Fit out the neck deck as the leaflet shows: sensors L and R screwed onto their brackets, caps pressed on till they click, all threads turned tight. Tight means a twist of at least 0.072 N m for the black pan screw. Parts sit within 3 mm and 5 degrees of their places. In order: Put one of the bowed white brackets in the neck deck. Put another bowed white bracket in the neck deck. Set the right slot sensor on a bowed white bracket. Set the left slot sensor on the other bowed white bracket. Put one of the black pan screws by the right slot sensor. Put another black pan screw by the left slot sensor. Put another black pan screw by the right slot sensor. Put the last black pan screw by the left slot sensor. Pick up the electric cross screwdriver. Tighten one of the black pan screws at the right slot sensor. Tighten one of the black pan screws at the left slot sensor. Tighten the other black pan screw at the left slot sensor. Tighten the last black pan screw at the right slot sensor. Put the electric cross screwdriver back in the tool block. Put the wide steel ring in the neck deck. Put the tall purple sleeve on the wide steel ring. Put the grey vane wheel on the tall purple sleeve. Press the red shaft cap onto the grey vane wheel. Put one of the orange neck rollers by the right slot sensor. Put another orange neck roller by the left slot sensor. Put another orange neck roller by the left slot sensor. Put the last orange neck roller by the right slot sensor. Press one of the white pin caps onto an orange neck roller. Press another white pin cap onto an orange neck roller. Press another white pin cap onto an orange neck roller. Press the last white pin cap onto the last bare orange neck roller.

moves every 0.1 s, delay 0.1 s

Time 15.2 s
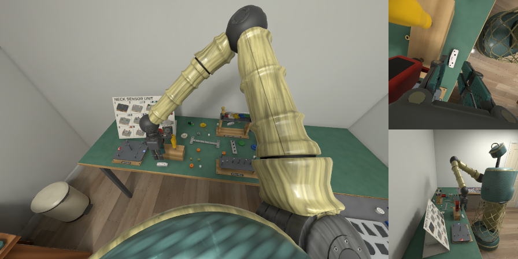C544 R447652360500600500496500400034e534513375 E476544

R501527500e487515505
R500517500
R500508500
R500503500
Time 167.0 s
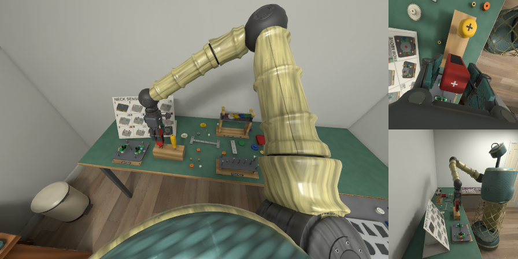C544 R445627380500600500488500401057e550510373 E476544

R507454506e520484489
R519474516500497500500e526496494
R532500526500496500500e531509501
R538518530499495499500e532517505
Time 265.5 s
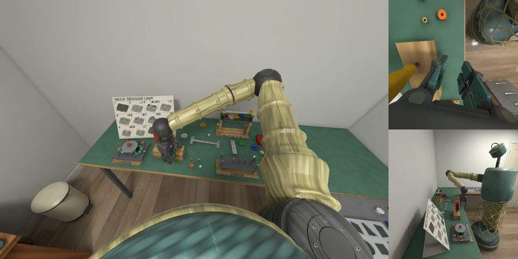C544 R464651356499600500457500410033e573558386 E476544

R545504503499487499500e547504485
R538506504499489499500
R530511504500491500500
R522518503500493500500
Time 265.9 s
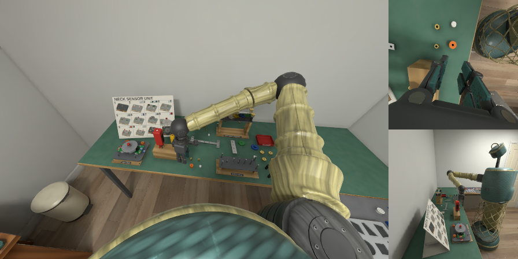C544 R482653358500600500474500403033e593558380 E476544

R514525501500496499500e510512498
R507526501500498499500e501513501
R502520500e499512501
R501513499e498507501
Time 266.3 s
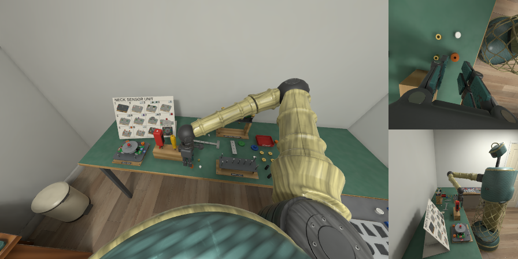C544 R488663359500600500480500402033e599563378 E476544

R500505500e498502501
Re498499501
hold
R500500500
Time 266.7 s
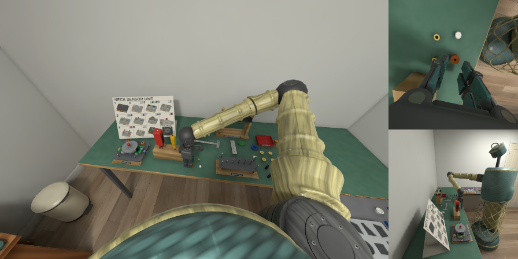C544 R488666359500600500480500402033e599566378 E476544

hold
hold
R500507500
R500515500
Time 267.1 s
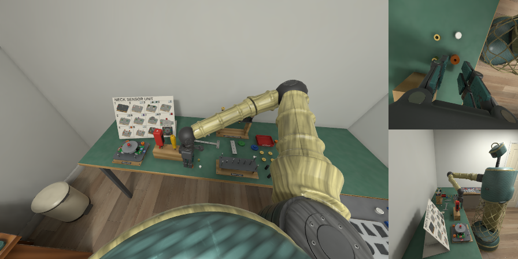C544 R488666359500600500480500402033e599566378 E476544

R501517500
R500513500e500508501
R500507499e499508500
hold
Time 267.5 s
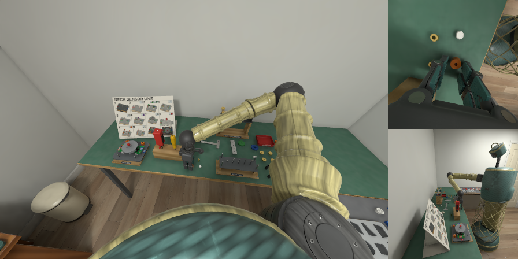C544 R488672359500600500480500402033e597568379 E476544

hold
hold
R500500500500499500467
hold
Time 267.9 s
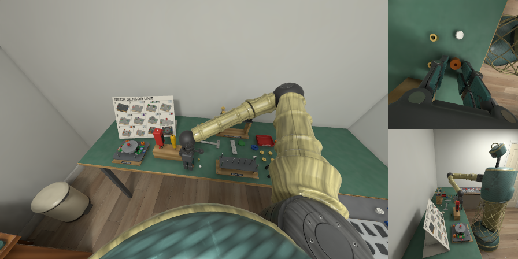C544 R488672359500600500480500402033e597569379 E476544

hold
hold
hold
hold
R499485500
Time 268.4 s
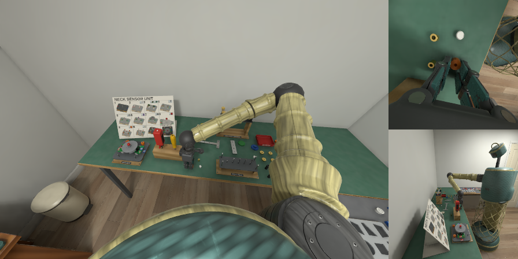C544 R488672359500600500480500402021e598569379 E476544

R498469500
R494456498500499500500e504479497
R487453497500496500500e496478500
R472464494500490500500e474481508
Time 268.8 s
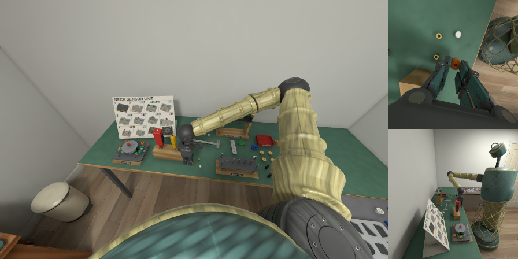C544 R487659359500600500482500402021e599563378 E476544

R456478492500485499500e454485517
R447490491500483499500e441491519
R445494492500482500500e441493517
R447496493500481501500e443497513
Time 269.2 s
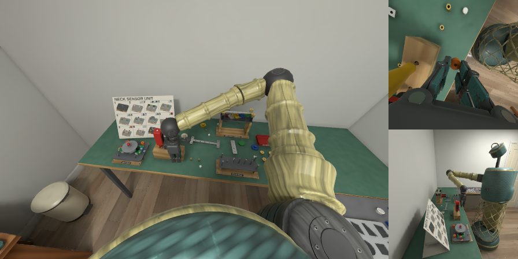C544 R469649355501600500503500400021e582556383 E476544

R447496496500481501500e444497510
R446497498500482501500e445498507
R445497499500482501500e448500505
R446497501500482501500e451502503
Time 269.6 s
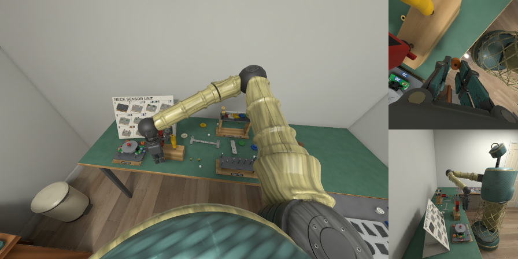C544 R445648353501600500531500405021e557554388 E476544

R447497503500482501500e452504501
R447497505500482501500e453505499
R447498507500481501500e454505497
R447498509500481501500e454504495
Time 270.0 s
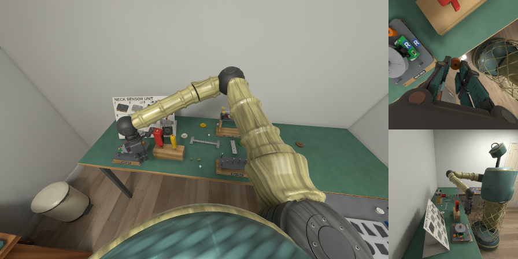C544 R422647355500600500555500417021e536556388 E476544

R447499510500482501500e456507494
R448498513501482501500e456507492
R449499514501482501500e458509491
R451499516501482501500e460509490
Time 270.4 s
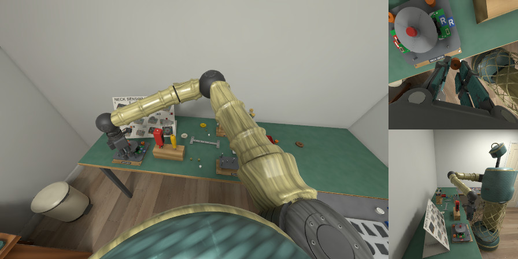C544 R400646359500600500576499435021e516558386 E476544

R453500517500483501500e462509489
R459501516500485501500e467507489
R467504514501488501500e471509490
R476512512501491501500e478511492
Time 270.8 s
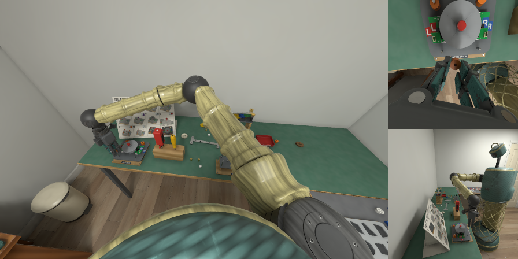C544 R381646365500600499589499455021e499562381 E476544

R483519509501493501500e483514494
R490523506501496501500e491516497
R496522504501498500500e494513498
R499517501e498510499
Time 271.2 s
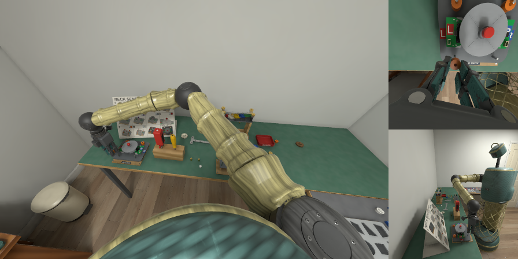C544 R374654368500600500593500463021e491568378 E476544

R500509500
R500504500
R500503500
R500502500
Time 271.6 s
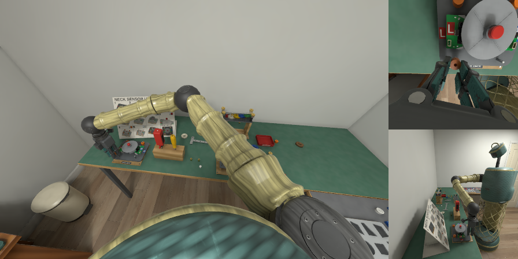C544 R374658368500600500593500463021e490571377 E476544

hold
hold
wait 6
R501500500
hold
